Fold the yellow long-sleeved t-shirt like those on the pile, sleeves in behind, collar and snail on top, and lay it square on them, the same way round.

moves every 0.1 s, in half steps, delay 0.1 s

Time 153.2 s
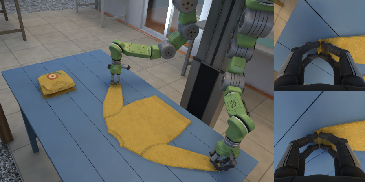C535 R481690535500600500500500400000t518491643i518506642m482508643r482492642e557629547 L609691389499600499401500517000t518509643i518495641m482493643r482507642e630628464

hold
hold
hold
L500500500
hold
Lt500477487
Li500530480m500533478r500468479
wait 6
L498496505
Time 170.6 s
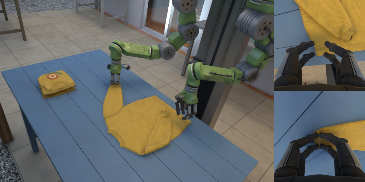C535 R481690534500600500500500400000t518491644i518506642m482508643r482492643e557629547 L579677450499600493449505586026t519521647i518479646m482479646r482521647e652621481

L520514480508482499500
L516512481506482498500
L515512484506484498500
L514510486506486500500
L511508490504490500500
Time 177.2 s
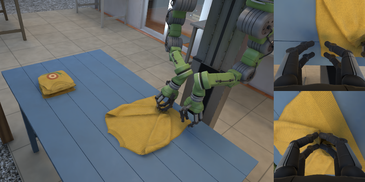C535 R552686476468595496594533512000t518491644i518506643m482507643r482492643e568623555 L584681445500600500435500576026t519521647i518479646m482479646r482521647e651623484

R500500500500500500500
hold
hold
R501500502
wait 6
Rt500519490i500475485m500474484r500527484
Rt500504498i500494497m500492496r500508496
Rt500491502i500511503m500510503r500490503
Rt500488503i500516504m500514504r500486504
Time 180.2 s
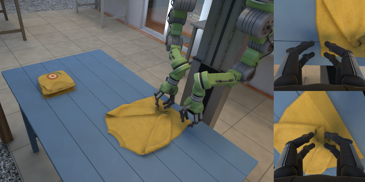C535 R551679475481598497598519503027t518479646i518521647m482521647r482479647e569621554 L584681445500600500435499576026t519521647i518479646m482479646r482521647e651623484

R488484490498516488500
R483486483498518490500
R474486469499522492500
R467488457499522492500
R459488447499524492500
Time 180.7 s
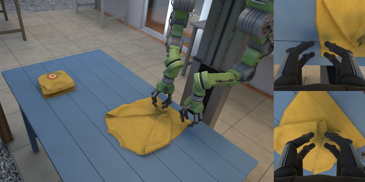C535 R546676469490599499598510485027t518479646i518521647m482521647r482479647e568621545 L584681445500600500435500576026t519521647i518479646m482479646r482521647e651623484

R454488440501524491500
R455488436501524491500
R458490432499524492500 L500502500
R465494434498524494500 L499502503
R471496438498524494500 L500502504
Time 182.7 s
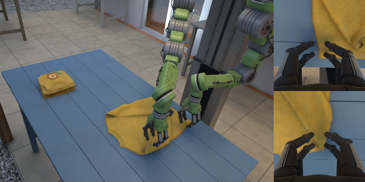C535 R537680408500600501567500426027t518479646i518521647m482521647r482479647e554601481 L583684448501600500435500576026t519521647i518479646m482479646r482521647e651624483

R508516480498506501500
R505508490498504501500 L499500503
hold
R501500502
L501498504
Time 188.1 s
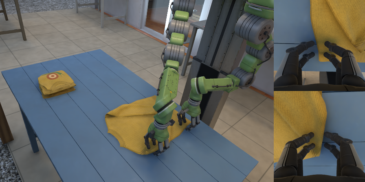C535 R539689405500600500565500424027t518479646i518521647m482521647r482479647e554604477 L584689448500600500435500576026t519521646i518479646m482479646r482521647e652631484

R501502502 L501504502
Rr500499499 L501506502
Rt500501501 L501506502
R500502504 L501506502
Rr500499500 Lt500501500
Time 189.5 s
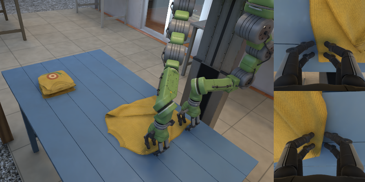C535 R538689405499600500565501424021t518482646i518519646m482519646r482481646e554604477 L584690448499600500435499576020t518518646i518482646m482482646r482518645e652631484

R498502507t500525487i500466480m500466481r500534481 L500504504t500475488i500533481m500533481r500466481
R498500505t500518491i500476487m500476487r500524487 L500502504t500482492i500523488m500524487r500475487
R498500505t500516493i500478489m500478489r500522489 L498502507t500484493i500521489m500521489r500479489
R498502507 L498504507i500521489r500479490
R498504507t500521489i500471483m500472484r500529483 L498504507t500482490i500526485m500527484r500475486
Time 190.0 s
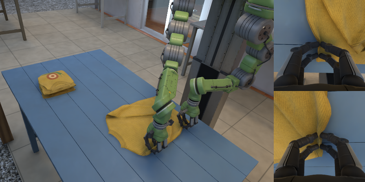C535 R538690406500600500565500424000t518491643i518508643m482507642r482491643e554606478 L583691449499600500435500576000t518508643i518493642m482491643r482506642e652632483

R496504508i500470482m500471483 L498506507
R496504508t500523486i500468479m500469480r500532479 L498506505t500479488i500530482m500532480r500471482
R496506508t500524486i500467478m500468479r500533479 L498506505t500478487i500531480m500533478r500470480
R496506508 L496506508m500534478
R495506508 Lt500477487i500532480
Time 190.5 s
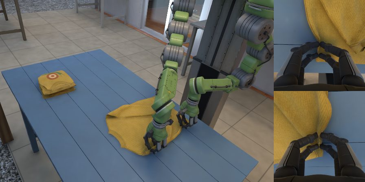C535 R537690406500600500565500424000t518492644i518508643m482507643r482492643e553606479 L582691450499600500435500576000t518508643i518493642m482491643r482505642e652632483

L498506507
R496506508r500533478
R498506507 Lt500477486i500532479r500469479
Li500533479
hold
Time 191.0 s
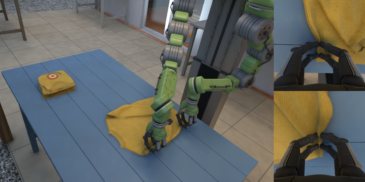C535 R537690407500600500565500424000t518492644i518508643m482507643r482492643e553607480 L582691450499600499435500576000t518507643i518493642m482491643r482505642e652632482

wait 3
R498500507 L500500504501500497500
R497494510499498498500 L498496507500500496500
R495488510 L496492508m500534477
R495482508i500466478 L496486508
R495478510 L496484508
R495476510498500501500 L497482510
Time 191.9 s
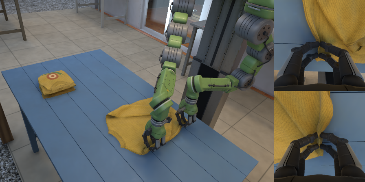C535 R536687408501600500565499424000t518492644i518508643m482507643r482492643e553610483 L581689451501600500435501576000t518508644i518494643m482492643r482505642e651631481

R493476511497500499500 L495482510
R492476514t500525485 L493482511499500498500
R490478514497500497500 L492482512
R488478515497500497500 L492484512497500499500
R487480517497500497500 L492484514497500499500
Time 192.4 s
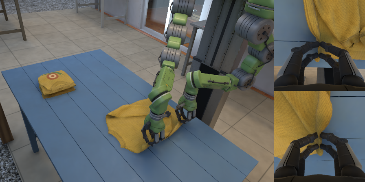C535 R534682411502600497565497424000t518492644i518508643m482507643r482492643e552614488 L579684453502600499435502576000t518508644i518494643m482492643r482505642e650630480

R488480519496500495500m500467478 L490484514497500497500
R488482519496500495500 L489486517
R486484520494500496500i500466477 L489488517497500497500
R486488520493500494500 L489490517
R486492520493500494500 L487494517497500497500
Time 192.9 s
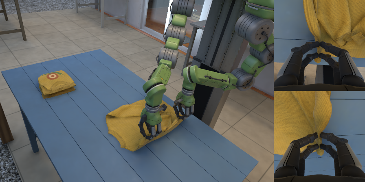C535 R530677415506600493565491425000t518492644i518508643m482507643r482492643e550618494 L577681457504600497435505576000t518508644i518494643m482492643r482505642e648630477

R484494521493500494500 L487496517497500497500
R485498523491500493500 L489498517497500497500
R485502523491500493500 L489500517497500497500
R486504520492500495500 L489502517495500498500
R485506518492500495500 L488506515495500498500
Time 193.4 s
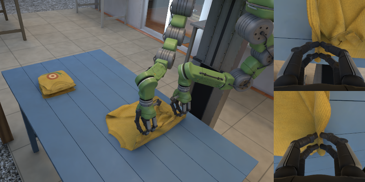C535 R526677420512598486564481426000t518492644i518508643m482507643r482492643e548622501 L573680461507600494435509576000t518508644i518494643m482491643r482505642e644630475

R489510517493500492500 L490508514497500497500
R489514517493502492500 L492508514497500497500
R489516517493500494500 L492510514497500497500
R490516514494500496500 L492512512497500497500
R492516514494500496500 L493512511497500497500
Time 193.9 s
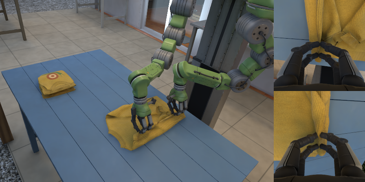C535 R523680424518596480563473427000t518492644i518508643m482507643r482492643e546625506 L571683464510599490436514575000t518508644i518494643m482491643r482505642e640631474

R492516514494500496500 L495512510
R493516511494500496500 L495512508497500499500
R496516508495500498500 L496512508
R496516508495500498500 L498512507497500499500
R496512508 L500510504
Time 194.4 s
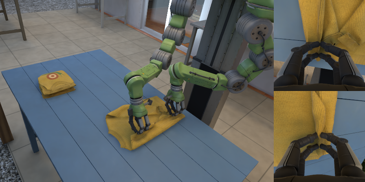C535 R521685426521594475562467428000t518492644i518508643m482507643r482492643e546628509 L569686466512599488436517575000t518508644i518494643m482491643r482505642e638632474

R498510507497500499500 L500508504
R500506504 L499504503
hold
hold
hold
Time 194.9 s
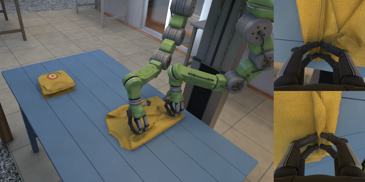C535 R520687427522594474561466429000t518492644i518508643m482507643r482492643e546629510 L569688466512598487436517575000t518508644i518494643m482491643r482505642e638632473

hold
hold
R502500499
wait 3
R500498504 L501500504
R498498507502500499500 L500500504
R495498508 L498498505
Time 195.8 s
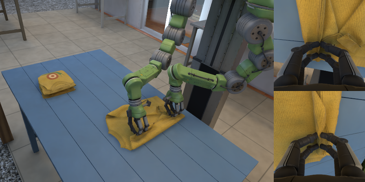C535 R520687427522594474561466429000t518492644i518508644m482507643r482492643e546628510 L569688466512598487436517575000t518508644i518494643m482491643r482505642e638632473

R493498509 L496498508
R493498511503502501500 L496498508501500502500
R493498511 L498498507
R493496511501500502500 L498498507
R493498509501500502500 L496498506
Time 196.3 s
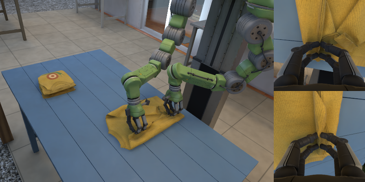C535 R518687429522595475561467428000t518492644i518508644m482507643r482492643e545629511 L568688468511599488436517575000t518508644i518494643m482491643r482505642e637633473

R495498508503500501500 L498498505501500502500
R496498506503500501500 L500498504
hold
hold
L501500502
hold
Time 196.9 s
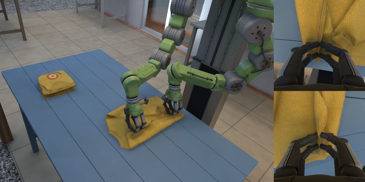C535 R517686430521595477561469427000t518492644i518508644m482507643r482492643e545628510 L567688468510599488436516575000t518508644i518494643m482491643r482505642e637633473

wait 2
Ri500466478m500468479r500533479 Lm500534478
R501498504498500501500t500516491i500476486m500477487r500524487 L501498502t500484491i500523487m500525486r500478488
R500498504t500500499i500496498m500497499r500504499 L500498504t500500499i500503499m500505498r500498499
R498498507t500488502i500511503m500512503r500489503 L498498507t500512503i500487504m500489503r500514504
R496498508t500486502i500514503m500515503r500486503 L496496508t500514503i500484504m500486503r500517504
R495498508t500486502i500517503m500516503r500484503 L495496508t500513503i500483504m500485503r500517504
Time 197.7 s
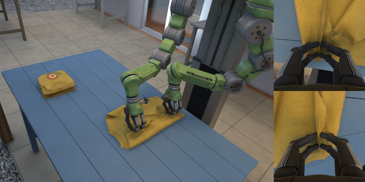C535 R517686431520595476561469428009t518486645i518511644m482511644r482488645e545629511 L567687469510599488436516575008t518514645i518490644m482488645r482511644e637633473

R495498508t500495501i500508501m500508501r500493501 L493496509t500505500i500492501m500493501r500508501
R493496511i500502501m500502501 L493496509i500498500r500502500
R490496514t500502500i500499500m500499500r500501500 L492494512t500499500m500501500r500499500
R489496517 L491494516
R488496519m500499500r500501500 L490494519t500498500i500504499m500504499r500496499
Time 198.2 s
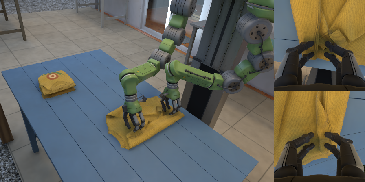C535 R514686434520595476561469428027t518478646i518522647m482522646r482478647e545629513 L564686472510599488436516575027t518521647i518478647m482478647r482522647e634632473

R485494523 L487494517t501500500i500501500m500501500r500499500
R483492523 L487494517t500501500
R484492521 L489494517t500501500m500499500
R492494512 L493494511i500499500m500499500r500501500
R498496505
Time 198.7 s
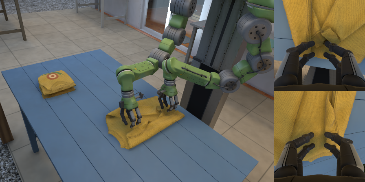C535 R510684439520595476561468428027t518479646i518522647m482521647r482479646e544630515 L561685476511599488436516575026t518521647i518480646m482480646r482521647e630632474

hold
hold
hold
hold
R501498502
R496490512503498503500 L501490502501500504500
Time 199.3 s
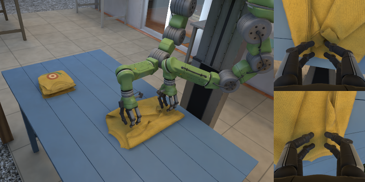C535 R510684439520595476561469428027t518479646i518522647m482521647r482479646e544630515 L561685476510599488436516575026t518521646i518479646m482479646r482521647e630632474

R489482521504498505500 L501482502504500505500
R485476529506500504500 L498476501504500505500
R484476532506500504500 L498476501504500505500
R486478533506500504500 L496476500506500504500
R486478533506500504500 L495478498506500504500
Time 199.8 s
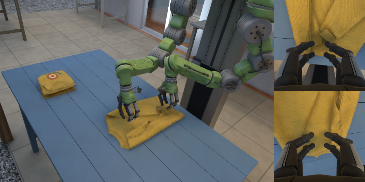C535 R506679446517597480563474427027t518479646i518522647m482521647r482479646e544629518 L560679476506600492435510576026t518521646i518479646m482479646r482521646e631631474

R486482533506500504500 L494480496506500504500
R489484534507500506500 L494484496506500504500
R492488537507500506500 L493488492
R495492538506500504500 L489490487501500502500
R500494545506500504500 L484492480501500502500
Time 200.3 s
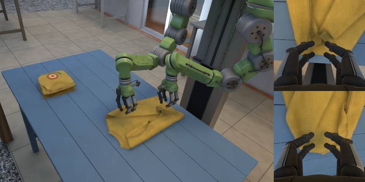C535 R503675455512598485564481426027t518479646i518522647m482521647r482479646e545629522 L557675474503600496435505576026t518521646i518479646m482479646r482521647e630630474

R505494549508500505500 L478492474503500501500
R511496553508500505500 L472490464
R516496556506500504500 L469492456501500502500
R522496560506500504500 L466494453501500504500
R527496561508500505500 L463494452
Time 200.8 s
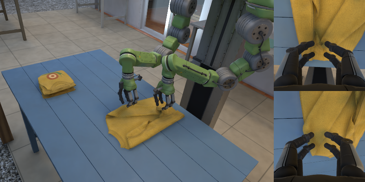C535 R505674470507599490565488425027t518479646i518522647m482521647r482479646e552631531 L549674464502600498435502576026t518521646i518479646m482479646r482521647e623629473

R530496557508500505500 L460494451501500502500
R530498553508500504500 L459494453501500502500
R532498546508498504500 L459496458501500504500
R534500541508500505500 L459496464
R534500534 L458498473
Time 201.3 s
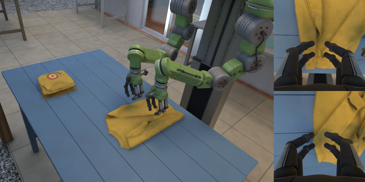C535 R513674484502600497565496424027t518479646i518522647m482521647r482479646e561631541 L538673452500600500435500576026t518521646i518479646m482479646r482521646e612627469

R535500532503500501500 L454498481
R536502529 L449500489
R536506529 L444502497
R536508529503500501500 L438504506
R538508529 L434502512
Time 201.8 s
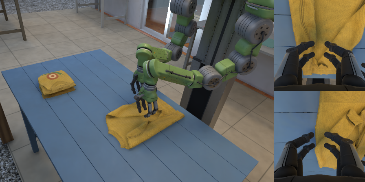C535 R522675492501600498565498424027t518479646i518522647m482521647r482479646e569632550 L524673449500600500435501576026t518521646i518479646m482479646r482521646e598624466

R536506529 L433502516
R536508527 L434504518
R532510524 L436506522
R532510522503500501500 L438506523
R528508519 L445506525
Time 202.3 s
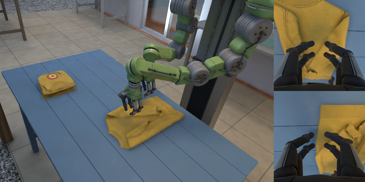C535 R530677499500600499565499424027t518479646i518522647m482521647r482479646e576633558 L506675453501600499435501576026t518521646i518479646m482479646r482521646e581619466

R525508516 L453506524
R519508512 L461506523
R516508509 L466506519
R514508508 L473506519
R513508506 L480506516
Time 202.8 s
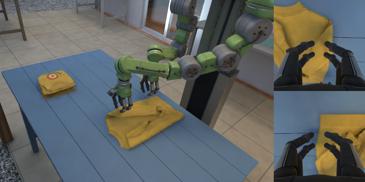C535 R535680502500600500565500424027t518479646i518522647m482521647r482479646e579633563 L495677459500600499435501576026t518521646i518479646m482479646r482521646e572613467

R510508505e503496508 L484508514
R508508505e503494508 L483508513501500502500
R508508504501500502500 L486510514
R507508502 L488510513
R507506502 L490510512
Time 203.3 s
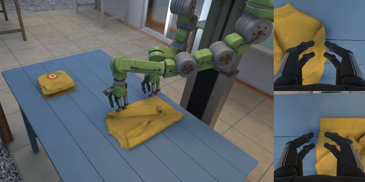C535 R536682503499600500565500424027t518479646i518522647m482521647r482479646e580632565 L490680462500600500435500576026t518521646i518479646m482479646r482521646e567610468

R505506502 L489508510
R505508502 L493510509
R504506500 L495508508
R504502499 L498504505
hold
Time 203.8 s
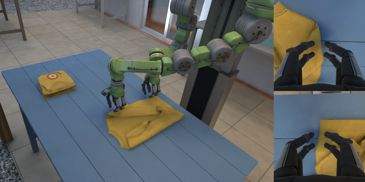C535 R537684503499600500565500424027t518479646i518522647m482521647r482479646e580633566 L488683465500600499435500576026t518521646i518479646m482479646r482521646e564608469

hold
hold
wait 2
R504500499 L506498498
hold
hold
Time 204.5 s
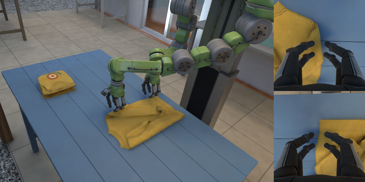C535 R537684503499600500565500424027t518479646i518522647m482521647r482479646e580633566 L488683465500600500435500576026t518521646i518479646m482479646r482521646e565609469

hold
R502502499 L502504499
R502508499 L504508499
R504512500 L503512497
R504514500 L503516497
R504514499499500498500 L504516499
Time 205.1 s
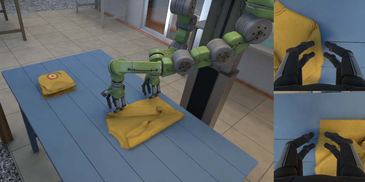C535 R537686503499600500565500424027t518479646i518522647m482521647r482479646e581634566 L488685464500600500435500576026t518521646i518479646m482479646r482521646e564609469

R504514499 L504518499502500499500
R504514500 L504514499
R504510500 L504510499
L504506499
hold
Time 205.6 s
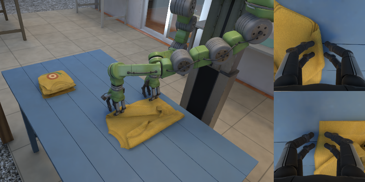C535 R538689503501600500565500424027t518479646i518522647m482521647r482479646e581634567 L488689464500600500435500576026t518521646i518479646m482479646r482521646e563608469

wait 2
R502500499
R502502499 L502502499
L502504499
R503502501 L502504499
L504506500
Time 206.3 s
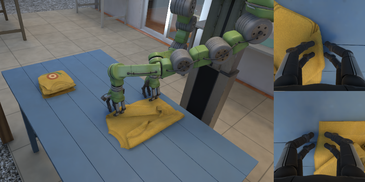C535 R538690503500600500565500424027t518479646i518521646m482521646r482479646e581634567 L488690464500600500435500576026t518521646i518479646m482479646r482521646e563608469

R502502499 Li500499501
Lm500499501
R502504499
hold
L504506500i500498501m500498501
Rm500501501
hold
Rt500502500i500499501m500499501r500502500 L504508499i500499500m500499500
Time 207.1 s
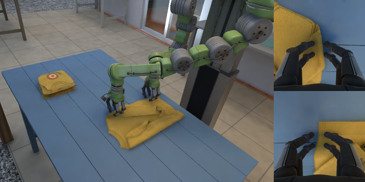C535 R538690503501600499565499424026t518479646i518521646m482520646r482479646e581635567 L488690464500600500435500576026t518521646i518479646m482479646r482521646e562607469

R502502499t500504499i500494499m500494499r500507498 Lt500496499i500506499m500506499r500494499
R504502499t500502500i500499500m500498500r500502500 L508506497t500498500i500502500m500502500r500497500
R505502496t500504499i500494498m500494498r500506498 L507506495t500495499i500507499m500506499r500493498
R505502496t500510497i500485495m500485495r500515495 L508504497t500488496i500517494m500517494r500482493
R505502496t500503501i500498501m500499501r500502501 L508504497t500497500i500501501m500502501r500498500
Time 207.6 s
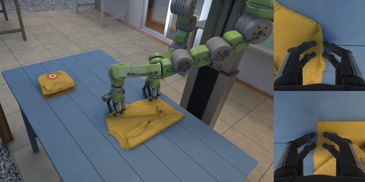C535 R538690502500600500565499424013t518485645i518514644m482514644r482486645e580635567 L489690463500600500435500576012t518515645i518487645m482486644r482513645e563608468

Rt500505499i500493498m500492498r500508498 L506504498t500491497i500512496m500512496r500487496
R505498496t500497502i500505503m500505503r500496503 L505502496t500483492i500523488m500523488r500476488
R505500496t500502499i500498500m500498500r500503499 L507506495t500475486i500533479m500533479r500465478
R505502496t500510496i500487495m500488495r500513494 L507504495m500531480
R505502496t500503501i500499502m500500502r500501501 L508504497t500477487i500531480m500532480
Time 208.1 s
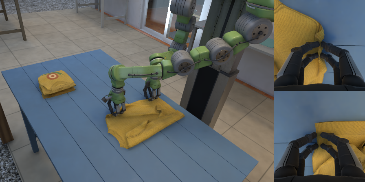C535 R539690502500600500565500424003t518489645i518508644m482508644r482492644e580635566 L489690462500600500435500576000t518509644i518494643m482492643r482508643e564610468

R505500496 L507506495i500532479m500533479r500466478
R505500496t500503499i500494498m500492497r500509497 L507506495t500477486i500532478r500466477
R507504495t500517491i500475486m500474486r500527485 L509506495t500476486m500533478
Rt500527483i500463473m500462473r500540472
R504504499i500466475
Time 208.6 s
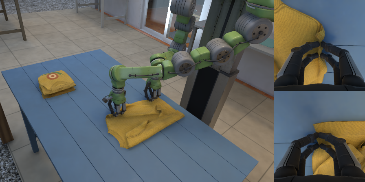C535 R540690501500600500565500424000t518493644i518503643m482506644r482491645e579635566 L490691461500600500435499576000t518509644i518494643m482492643r482508643e565610468

Ri500467476r500539473 L508506497
L508508497
hold
R504504499
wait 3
R504500499502500499500 L508502497
R506496498 L509496495499500498500
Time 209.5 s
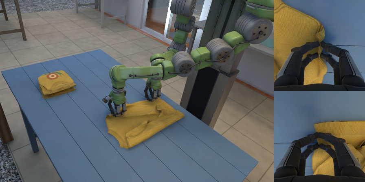C535 R540690500500600500565500424000t518494644i518503643m482506644r482492645e579635566 L490691461500600500435499576000t518509644i518494643m482492643r482508643e565610467

R505492496 L509490495
R507486495 L509484495
R509484495 L509482495
R509484495 L510480492501500502500
R508486493t500497502i500504503m500504502r500497501 L510478492
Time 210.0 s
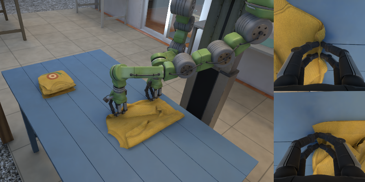C535 R541688499500600500565500424000t518493644i518503643m482507645r482492645e578635566 L492688460500600500435500576000t518509644i518493643m482492643r482508643e568613467

R504490494t500500502i500501503 L507486495
hold
Rt500504500i500498501r500498501 L504500499
R503500501t500505500i500496501
Rt500506499i500495500
